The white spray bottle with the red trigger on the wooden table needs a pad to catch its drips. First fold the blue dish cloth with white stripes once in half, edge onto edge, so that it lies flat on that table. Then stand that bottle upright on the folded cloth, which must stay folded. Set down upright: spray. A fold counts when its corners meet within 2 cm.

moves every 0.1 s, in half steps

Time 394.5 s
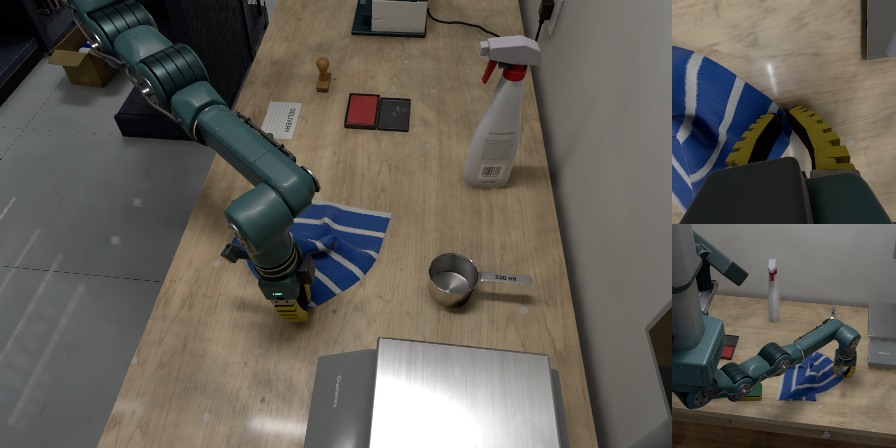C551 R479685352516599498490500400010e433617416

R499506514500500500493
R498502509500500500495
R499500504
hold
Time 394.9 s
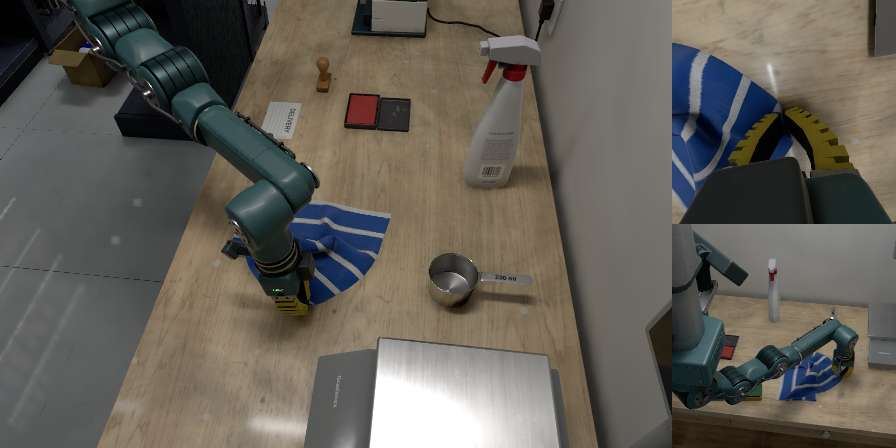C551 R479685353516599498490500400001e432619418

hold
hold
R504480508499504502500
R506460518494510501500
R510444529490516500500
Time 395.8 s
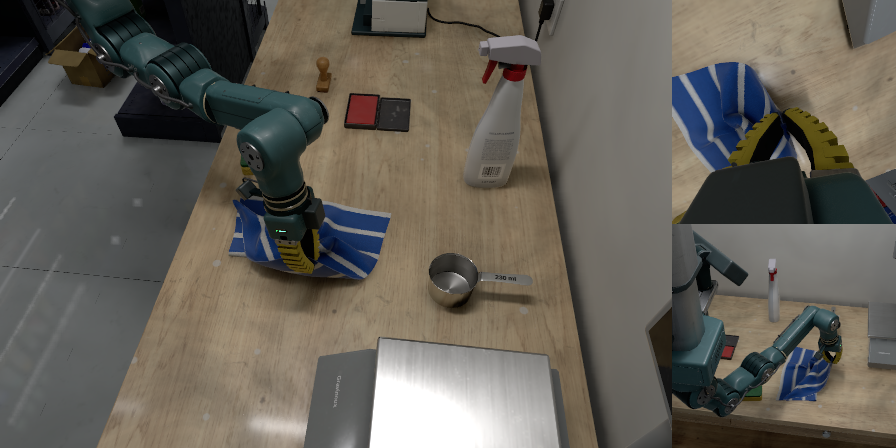C551 R484668364513597482468487406001e430626432

R529468547484530500500
R530476543484530500500
R530486543483530502500
R530492545483530502500
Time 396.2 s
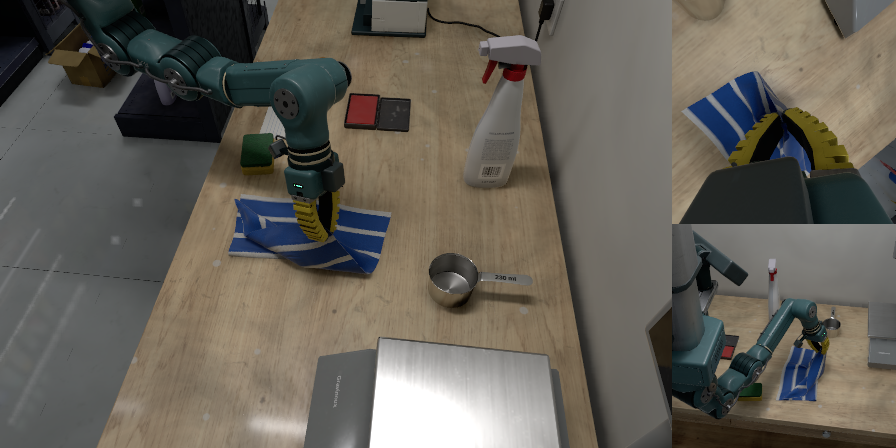C551 R490662374507594467447476419001e433628441

R530494545483532502500
R531498544483532502500
R534500544484530500500
R534508544484530500500
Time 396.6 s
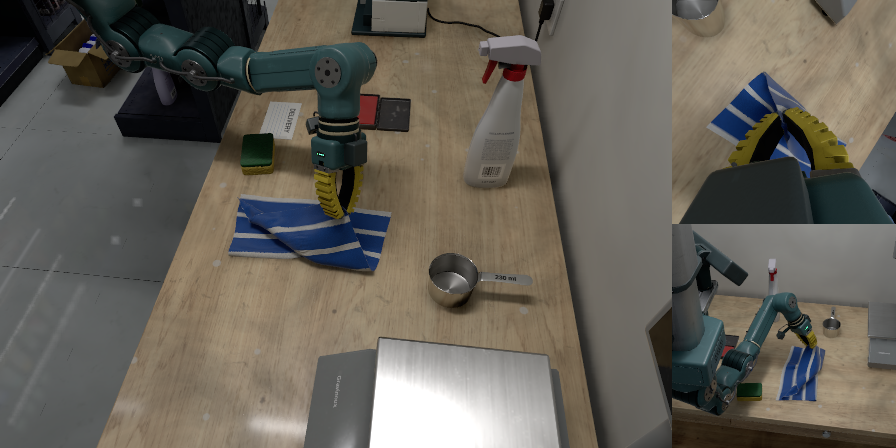C551 R497662384497589455430466438001e439629449

R536516545482530500500
R537526546482530500500
R538534545484528500500
R539546537490518500500
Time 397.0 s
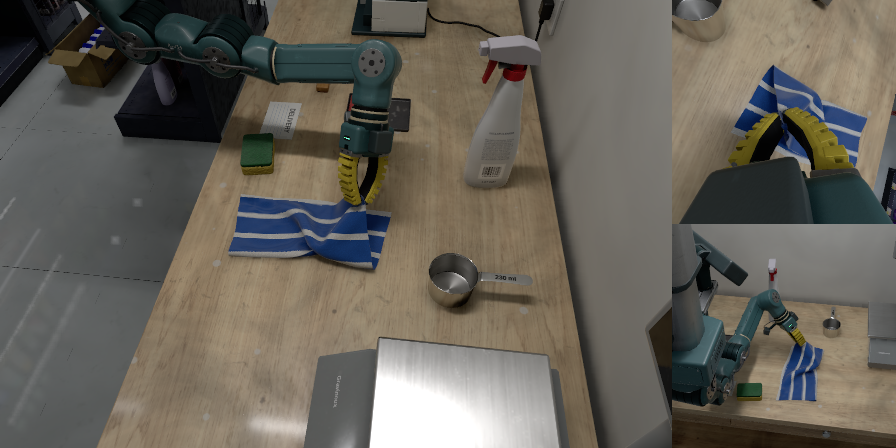C551 R506667394484582445418458460001e447626455

R537556530496510499500
R528550523
R520534514
R509518508
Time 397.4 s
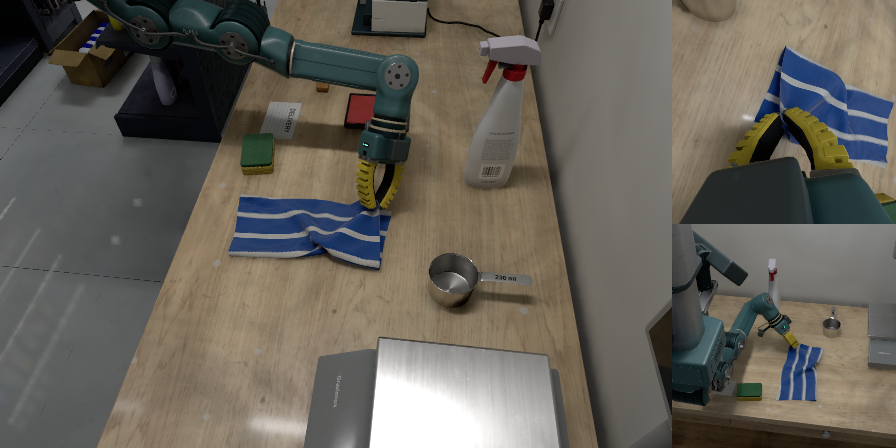C551 R512677400482581444417457465001e454621457

hold
hold
hold
hold
hold
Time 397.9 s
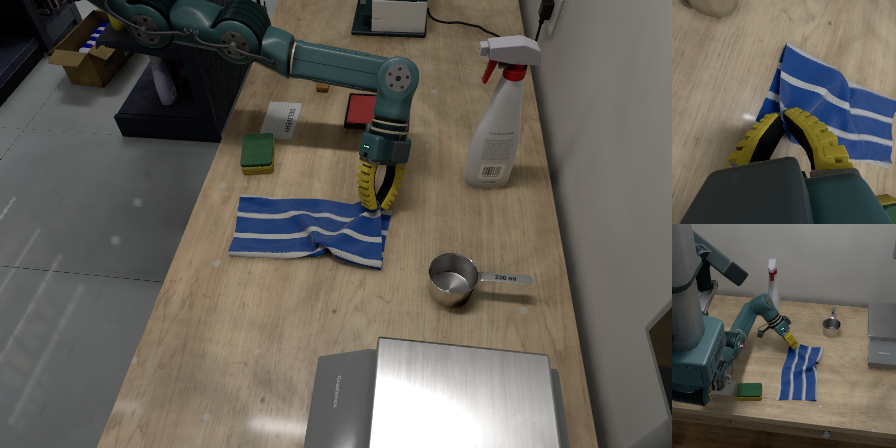C551 R512678400482581445416458465001e454621457

hold
hold
R503508490
R505514481
R503510484
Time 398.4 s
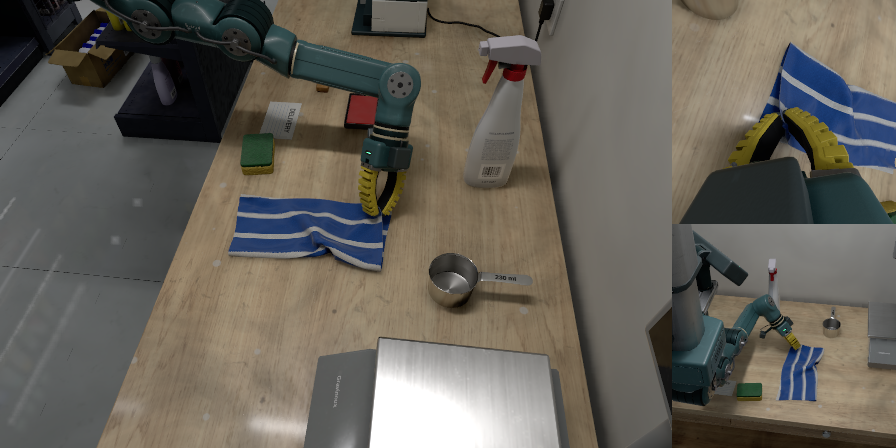C551 R513680397482581445416458465001e455619456

hold
hold
R502500501
hold
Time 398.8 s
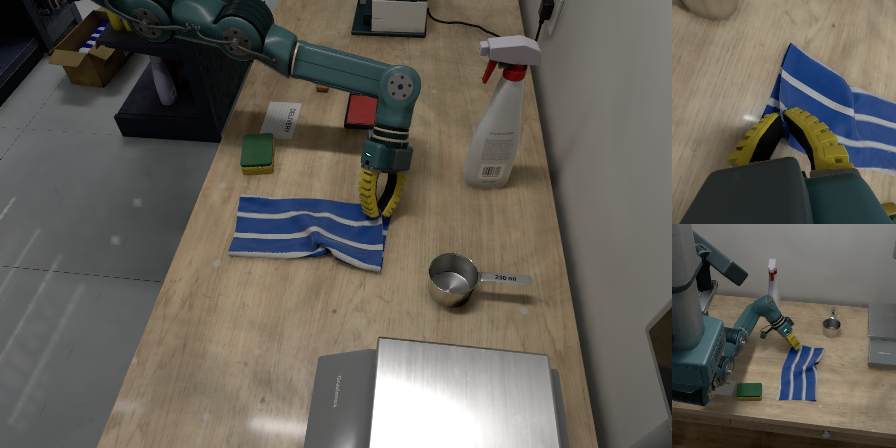C551 R513680397482581445416458465001e456619456

Re493518502
hold
hold
hold
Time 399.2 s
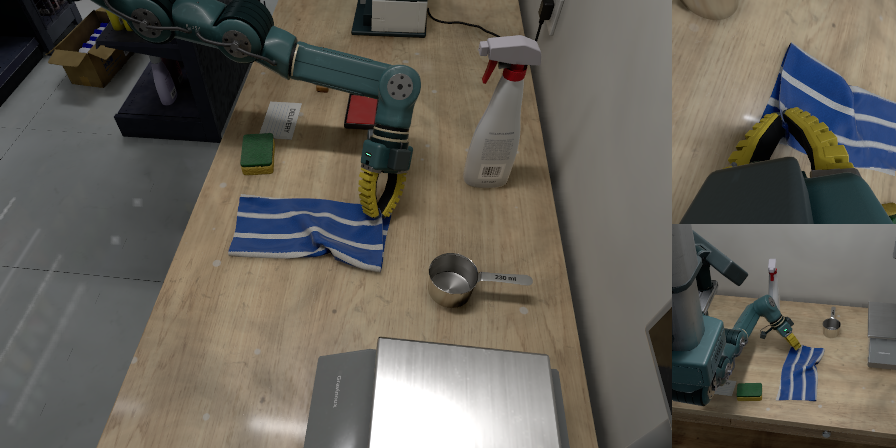C551 R513680397482581445416458465001e455620456

R500498500500498500529
R502496501
R502496501
R503496503
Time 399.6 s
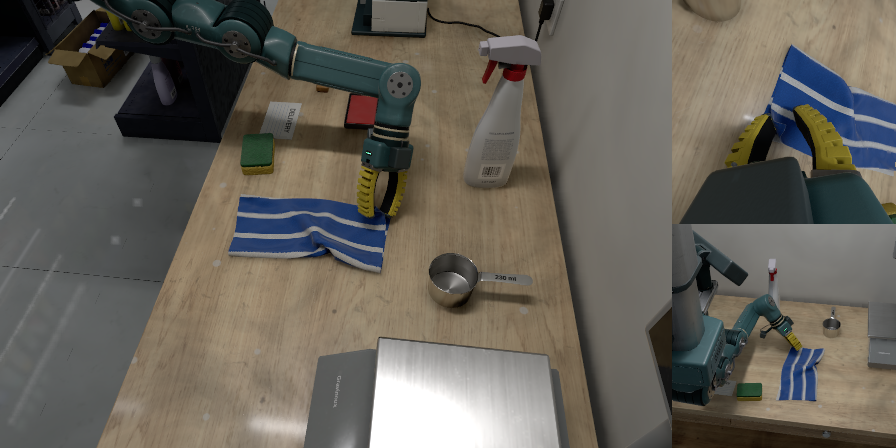C551 R513679398483581444417458464031e455620456

R505498504505500497500
R508498506512500492500
R511498506519498490500
R512500510524496486500e488512490
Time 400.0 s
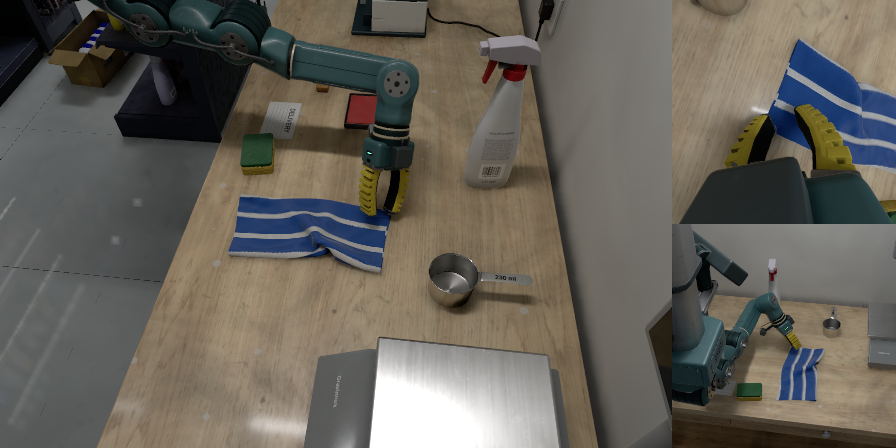C551 R515679399489588454415468459031e454620455

R515500510527496483500e486514486
R515500510527496483500e488506483
R514498509524496486500e491502485
R509500508520498488500
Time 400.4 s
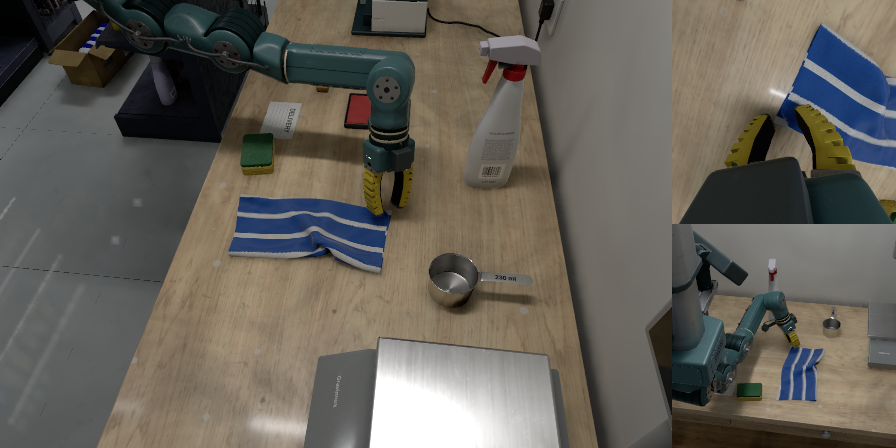C551 R518679401501596471413486452031e452622452

R508502506516498490500
R507500504514498493500
R506502502514498493500
R503502503512498492500
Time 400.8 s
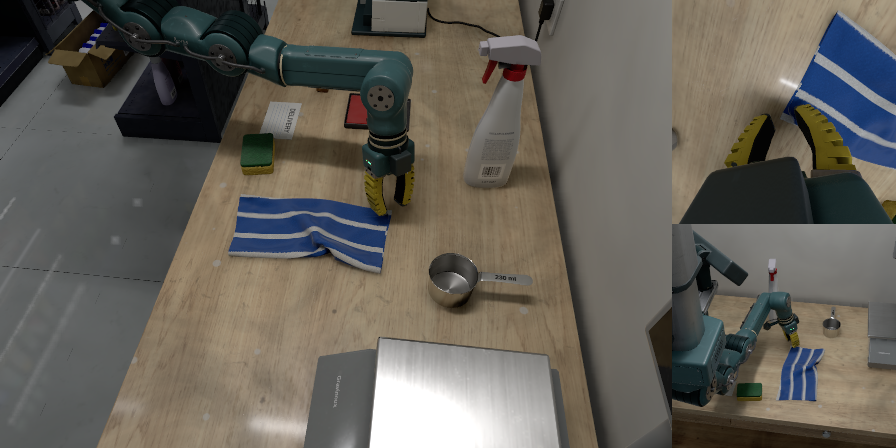C551 R520679402507598481414497450031e451622449

R503504503512498492500
R506502502514498493500
R506502502512500495500
R505502504511500493500
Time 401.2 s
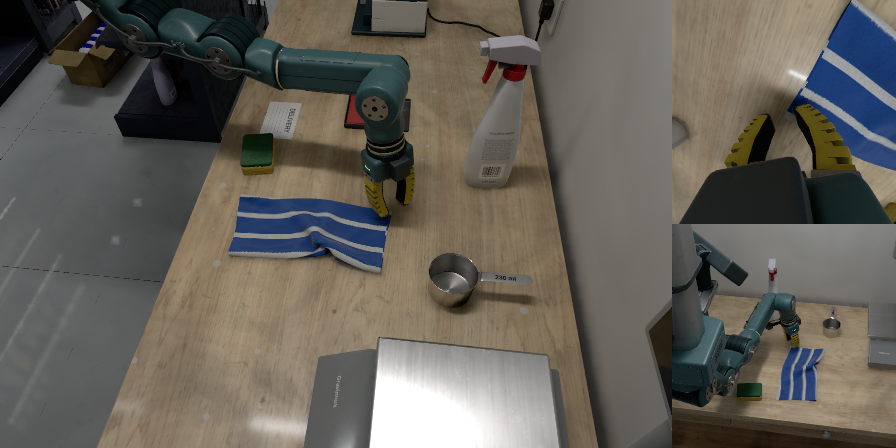C551 R521680403512599490414506449031e450622447

R506506505511498493500
R509510505509498495500
R512514505
R511514506
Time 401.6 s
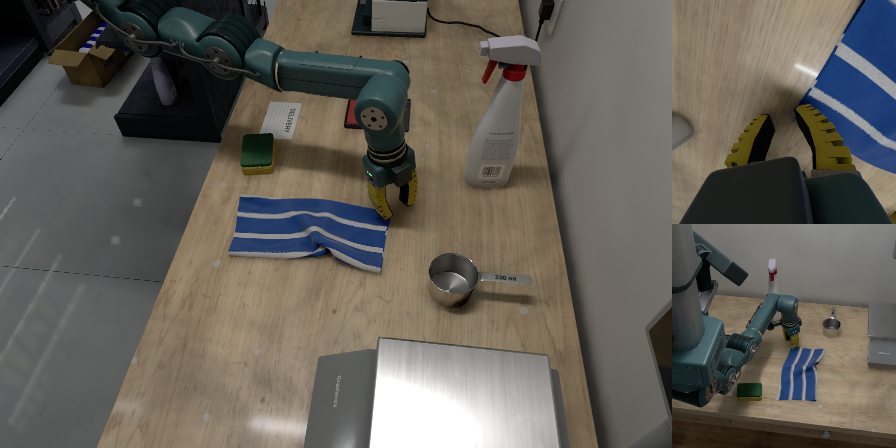C551 R523682404515599496415511449031e450621446

R506510505
R502500501
R497478497
R489456494
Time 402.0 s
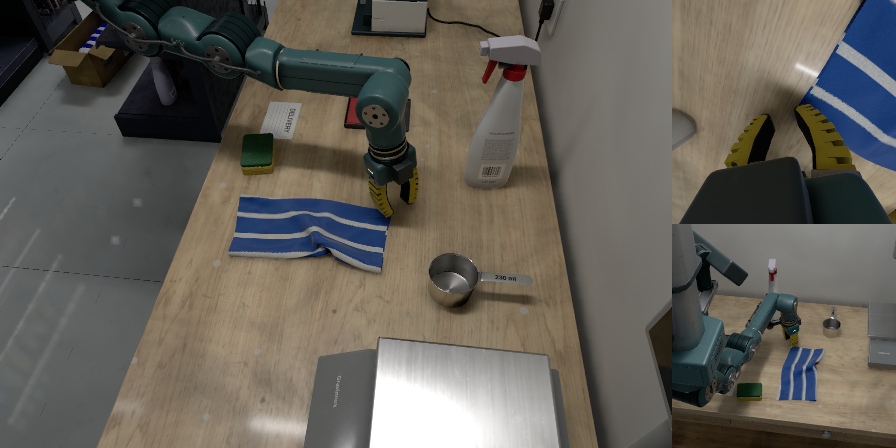C551 R523679404516599496415511449031e450621446

R470444480500506503500
R448444465502514507500
R430464453505520509500
R415486446507526514500
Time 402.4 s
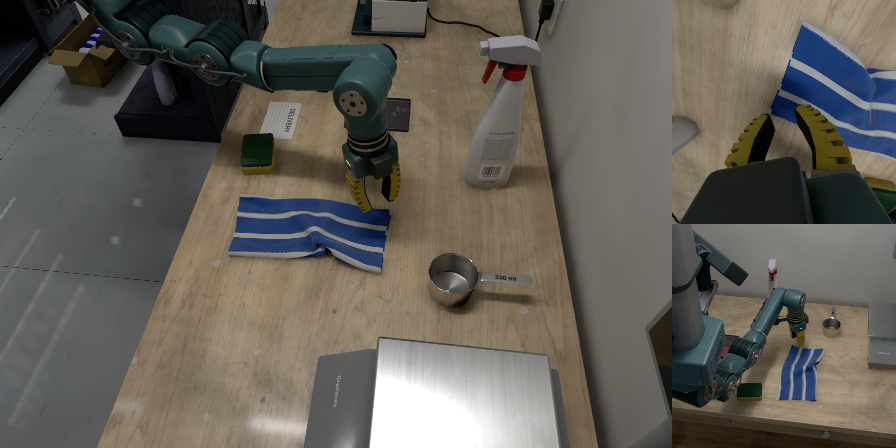C551 R510670396511599496409508460031e446622443

R412498446507528516500
R423496449507524514500
R441498462504518511500
R459500474502512507500
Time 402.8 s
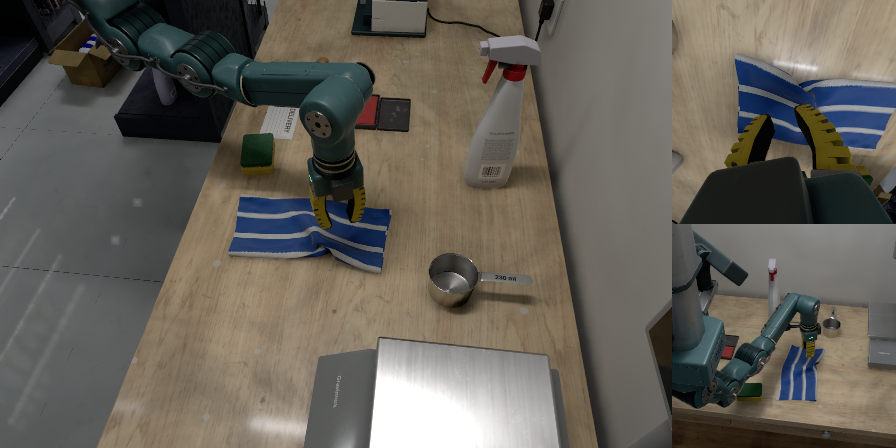C551 R495669386501600499403501475031e440624437

R480500489502506504500
R494498495
R500500500
hold
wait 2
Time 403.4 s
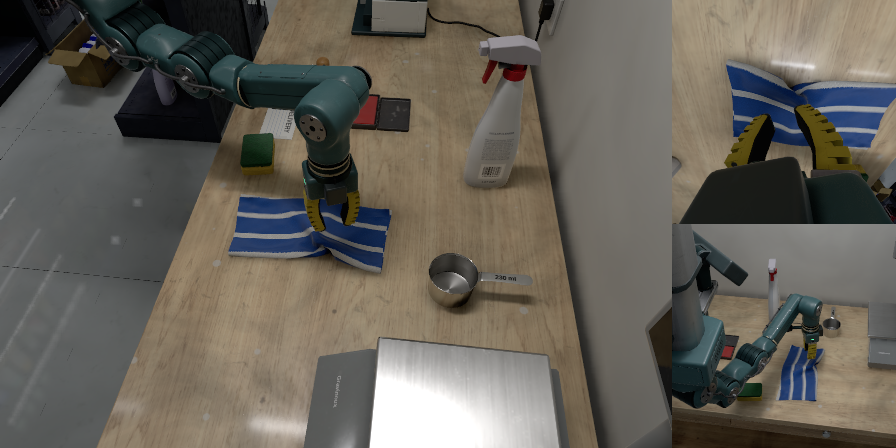C551 R494669385500600500403500477031e440624436

R499512489
R497526479500502500500
R495536478
R497540485
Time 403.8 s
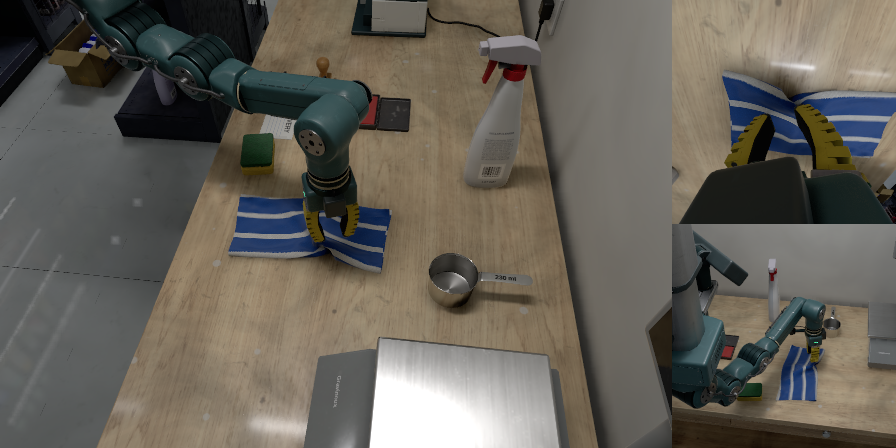C551 R493674382500600500403500478031e440624434

R499538492
R501532496
R501528498
R500524500
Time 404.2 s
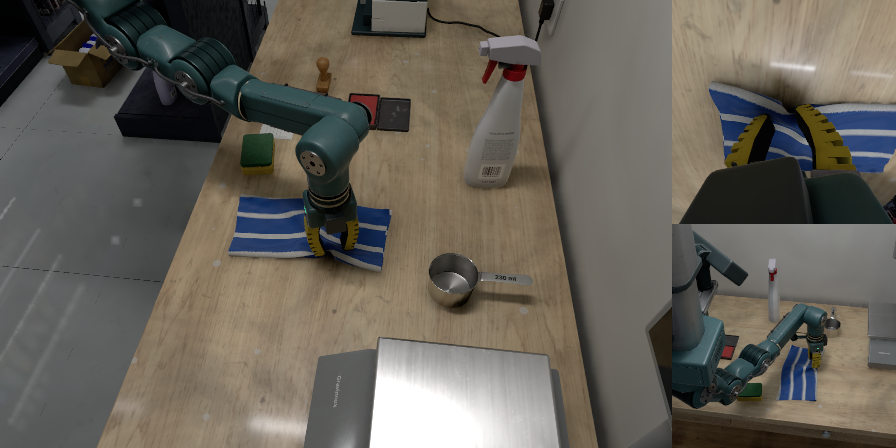C551 R493682381500600500403500478031e440625433

R499514502
hold
hold
hold
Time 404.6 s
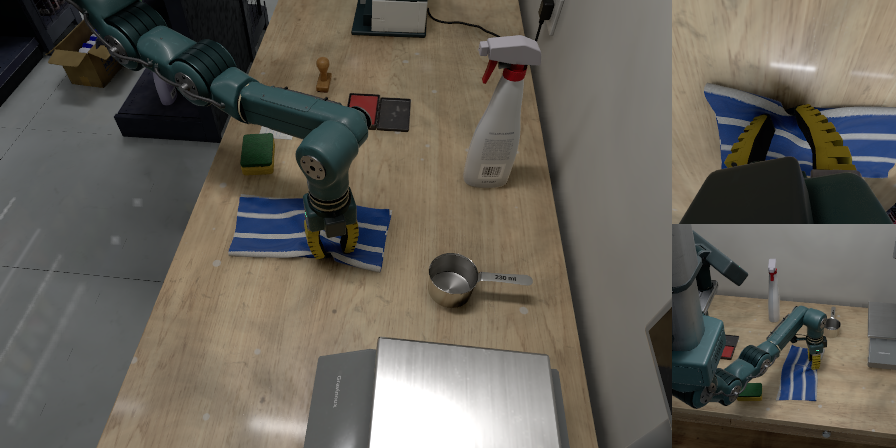C551 R493683381500600500403500477031e440626434

R500478500
R500452500499500502540
R506426502497498500540
R512416510495494496540
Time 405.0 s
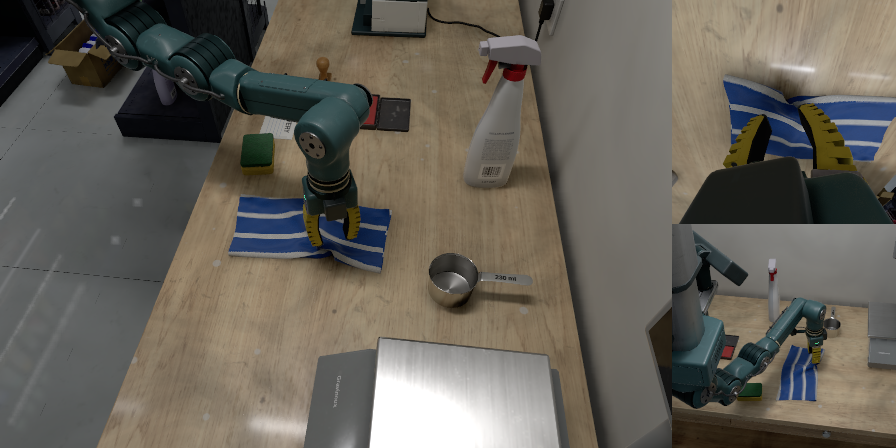C551 R494671381501600498403501476046e440624434

R526432522487486487540
R536462532481482482539
R541478539480480481500
R545480537478478479500
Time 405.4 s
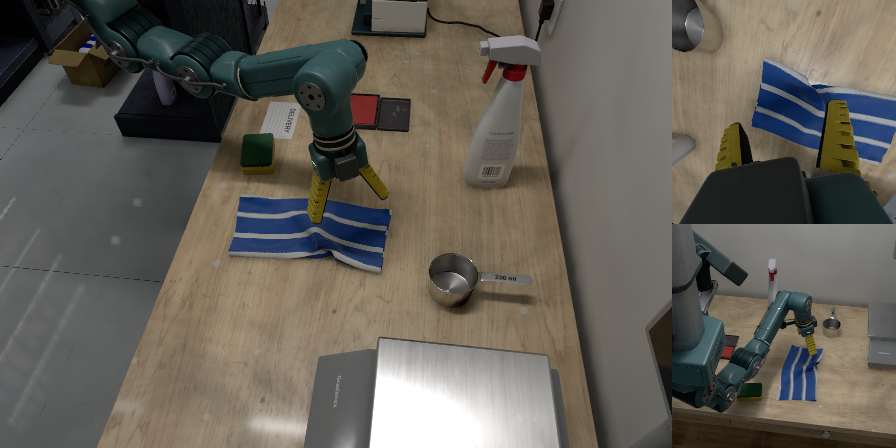C551 R502662388516598485408509462092e438627441

R546482535478480479500
R545484537479480478500
R545484537479478478500
R544482538479478478500
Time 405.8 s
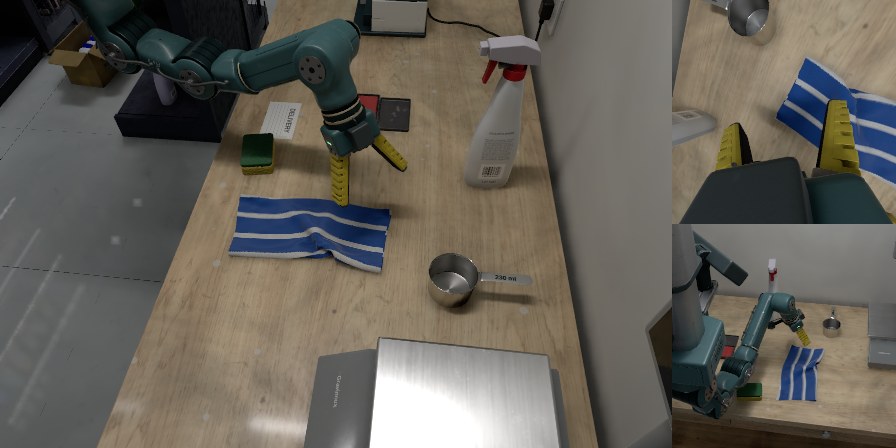C551 R512658397535590474418516446092e435634449

R545482537478480479500
R545482537478480479500
R545482537479480478500
R542482537479480478500
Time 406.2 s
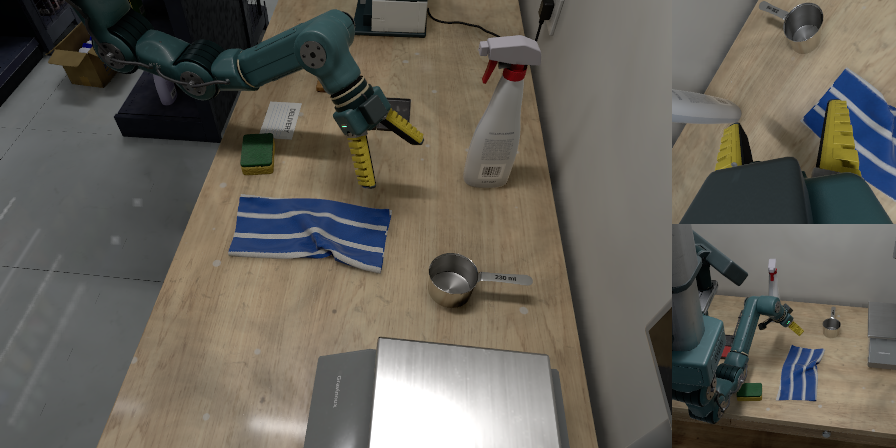C551 R522654405553578467430518431092e432640456

R543482536479478478500
R545482537479478478500
R544482538477480478500
R544482538477480478500
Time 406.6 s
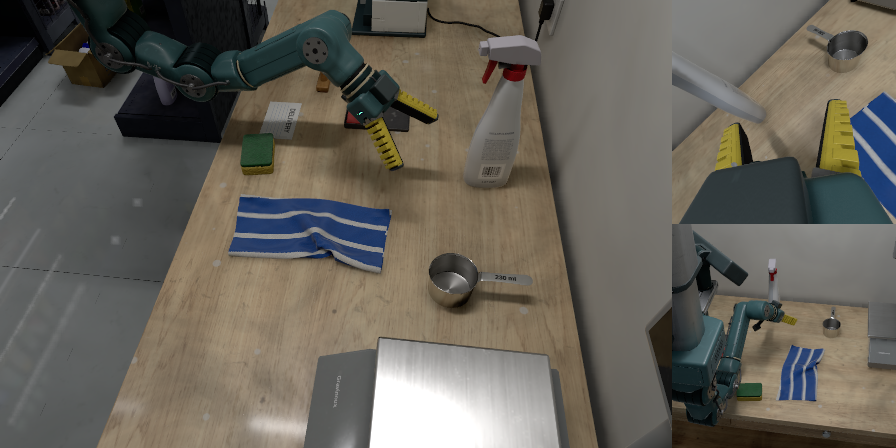C551 R532650413570562464445515418092e429644461

R544480538479478478500
R544480538479478478500
R544482538479480478500
R542482537479480478500
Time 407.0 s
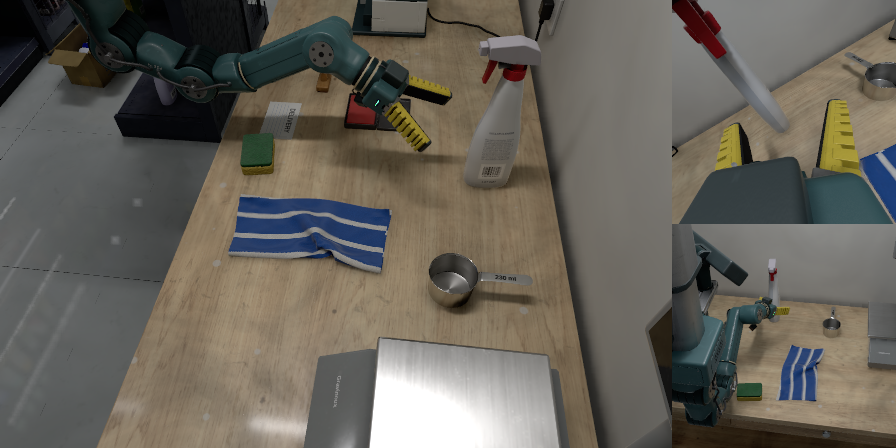C551 R542646422584544468461509408092e428647464

R540482536479480478500
R535484534481482482500
R527488524486486486500
R519490515490490490500
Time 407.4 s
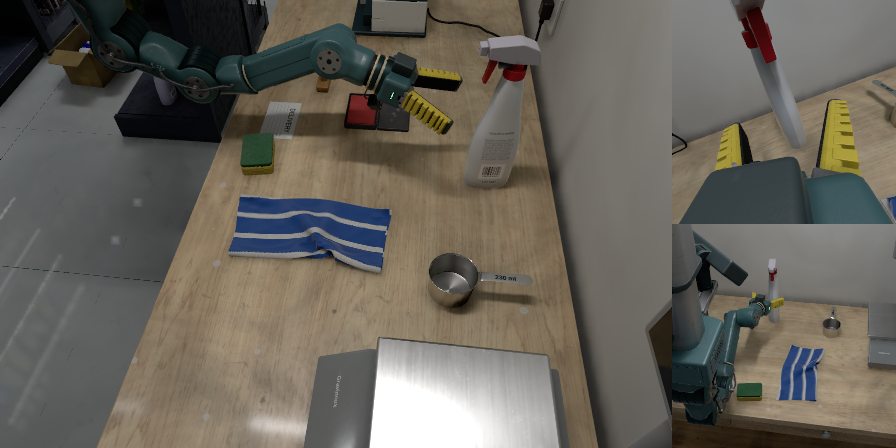C551 R549642428592529475473500404092e428648465

R509496508
hold
hold
hold
R518506497
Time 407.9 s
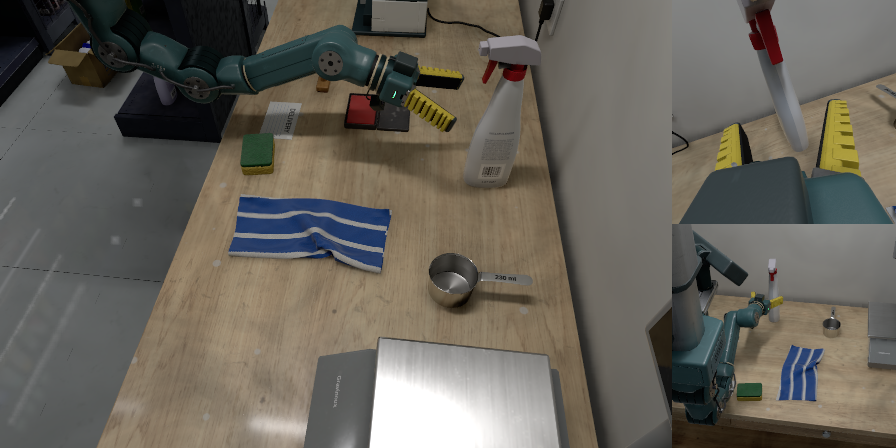C551 R549642429593528475474500403092e428648465

R539512493501498498500
R557514487
R562518484500500500483
R560516484
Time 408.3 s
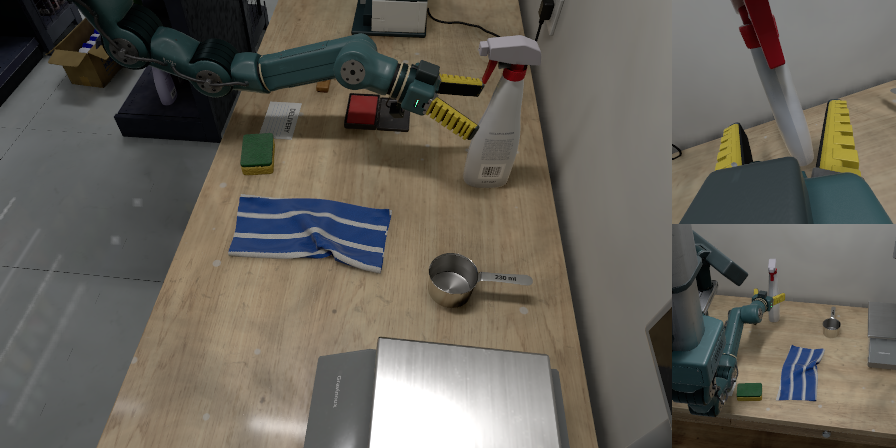C551 R561645426593527476475500403091e437643463

R550514487
R537512489
R526508493
R514504496
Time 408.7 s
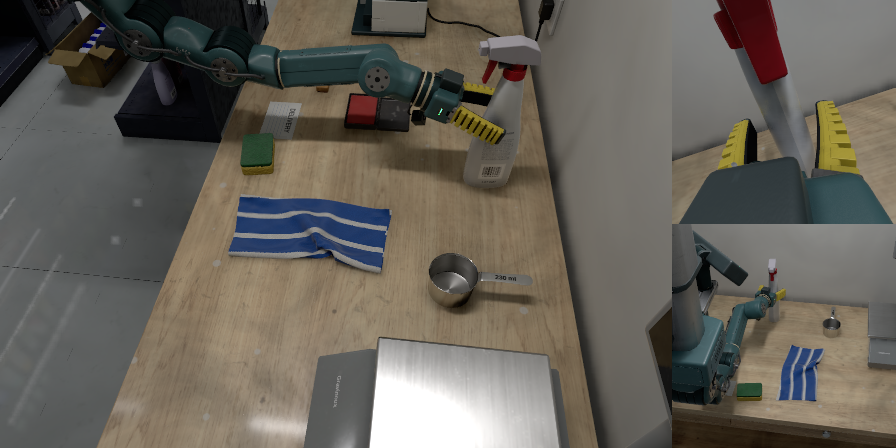C551 R570648424593527476475500403075e445636462

R504502498
hold
R500500500500498500460
R500500500500498500460
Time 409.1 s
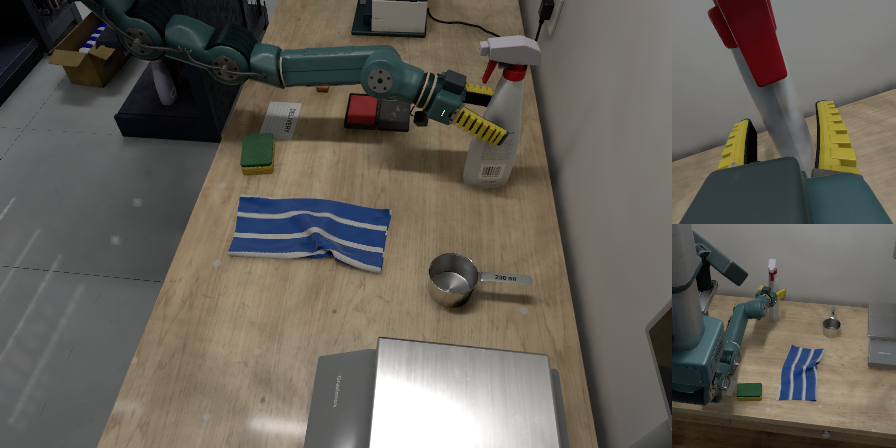C551 R570648424593527477476500403074e446635462

R500500500500500500460
R502500501500500500460
R502500501500500500460
R500500500500500500490
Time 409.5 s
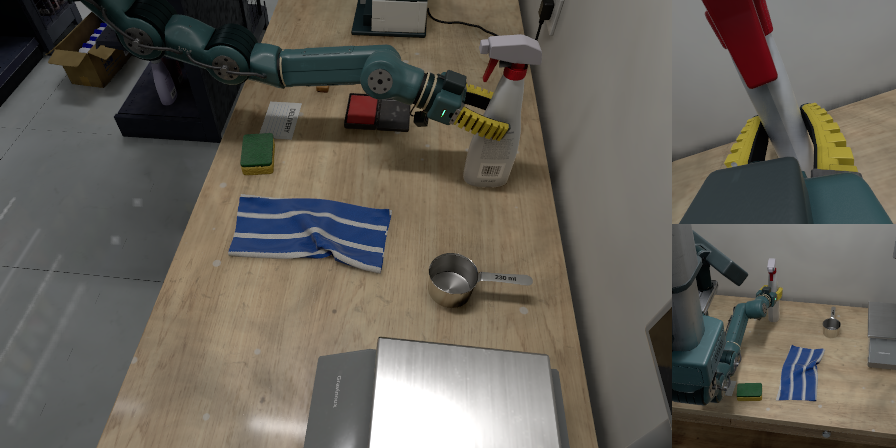C551 R570648424593527477476500403045e446635462

R500502500500500500490
R500500500500500500490
R500500500499500502490
R500500500499500502490
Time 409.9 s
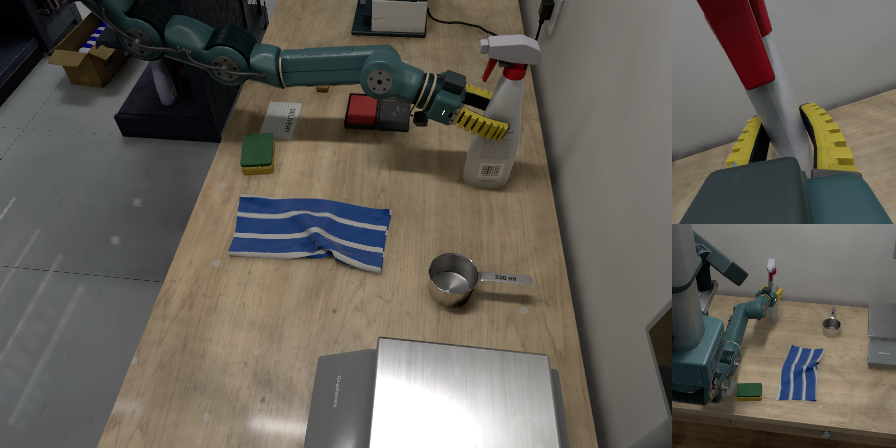C551 R570648424593527477476501403044e446635462

R500500500500502500490
R500500500500502500490
hold
hold
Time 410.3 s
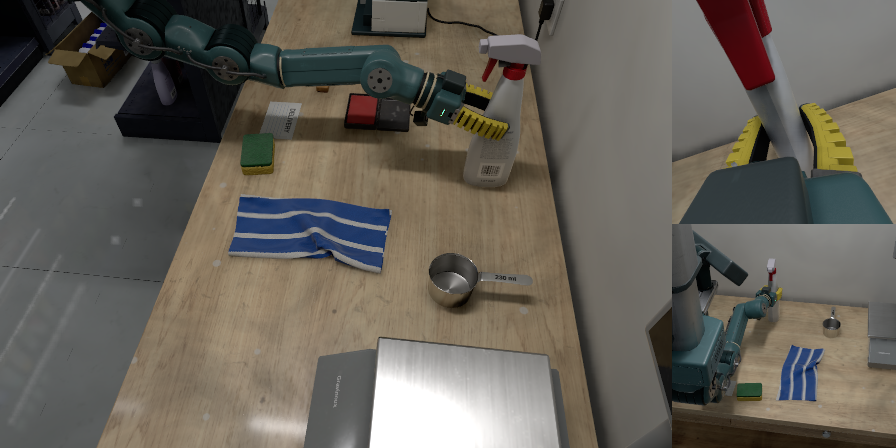C551 R570648424593527476475501403044e446636462

R497480497
R488458495
R478428489498502499500
R466416485498504499500
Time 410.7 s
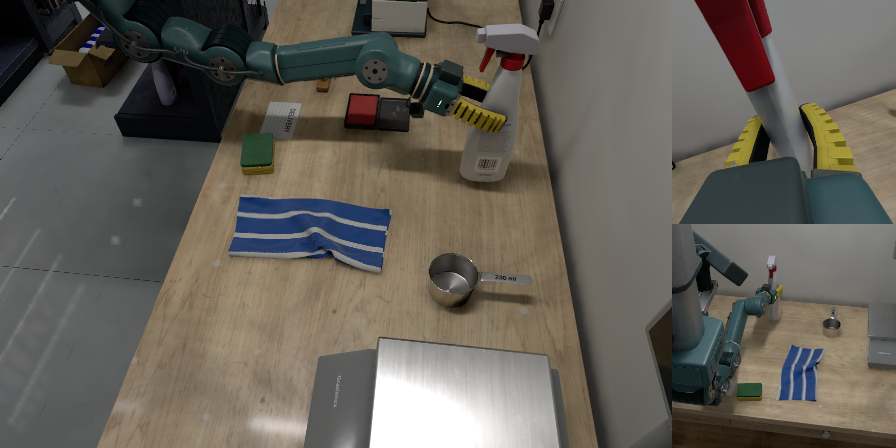C551 R567641423593529476474500403044e444636462

R442428476500508497500
R422452469500512497500
R408476463500514497500
R407484462498514496500
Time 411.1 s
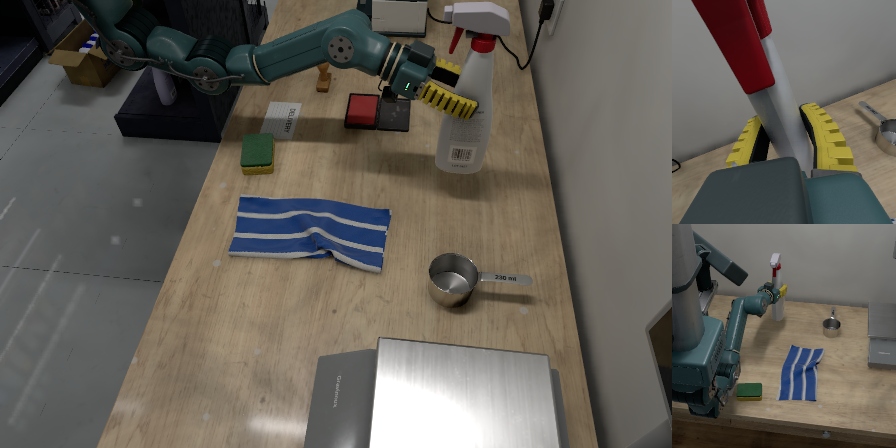C551 R551631417590529469467500406044e434642461

R407488462498514496500
R407490462500516497500
R407490462498516499500
R407490462498514499500
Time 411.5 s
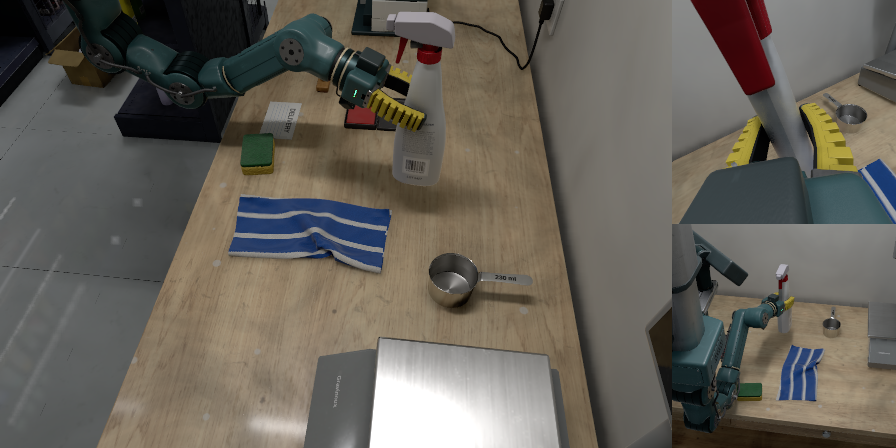C551 R530630409587528459457500410044e421650462

R405490461500514497500
R405492461500516497500
R404492462498516499500
R404492462498516499500
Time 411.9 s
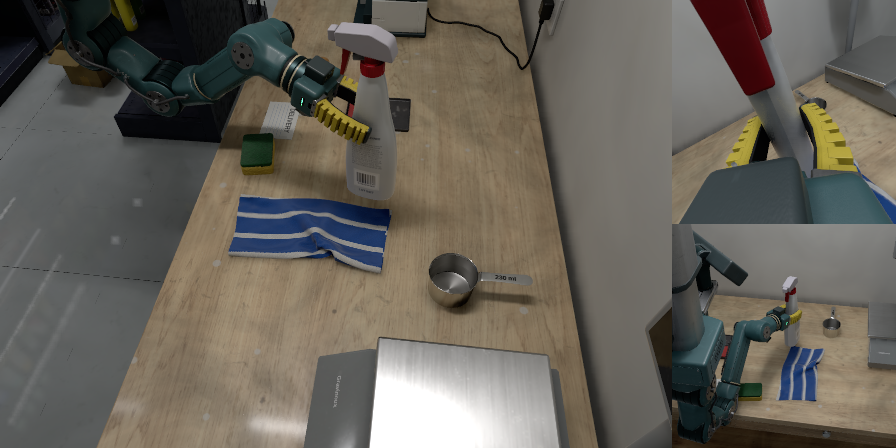C551 R508630401582528450448500415044e408654462

R407498462498514499500
R410508465500514497500
R426530470500512497500
R445548478498508499500
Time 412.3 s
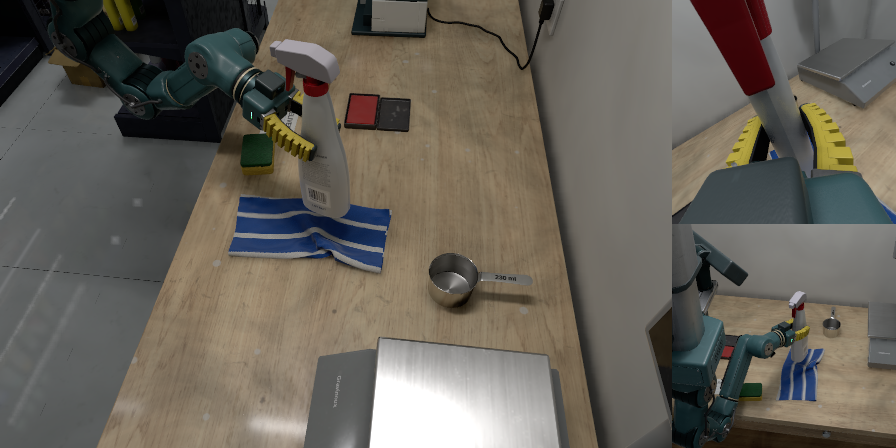C551 R489634394577528442440500420044e395658465

R467548486
R482538493500502500500
R493530496
R498524499
